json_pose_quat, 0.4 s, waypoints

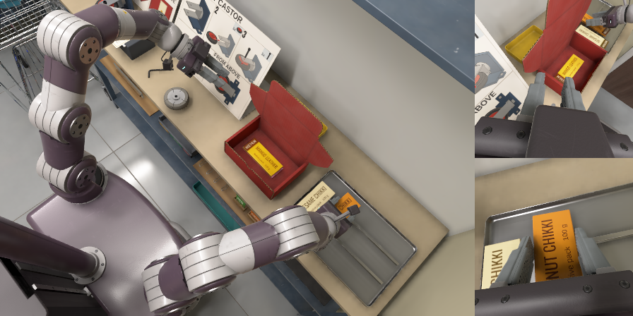R 574 -366 39, 77 -7 -63, -9 -100 0, 57. L 522 129 267, 36 -74 -57, -90 -44 0, 26. Base. Camera 104 -296 1073, 31 25 -92, 71 -71 5
{"right": {"position": [0.574, -0.366, 0.039], "rotation": [0.019, 0.902, -0.043, 0.430], "gripper": 0.057}, "left": {"position": [0.522, 0.129, 0.267], "rotation": [0.245, 0.752, -0.470, 0.393], "gripper": 0.026}, "base": [0.000, 0.000, 0.000]}

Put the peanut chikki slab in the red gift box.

{"right": {"position": [0.548, -0.346, 0.097], "rotation": [-0.019, 0.902, 0.038, 0.430], "gripper": 0.047}, "left": {"position": [0.521, 0.130, 0.268]}}
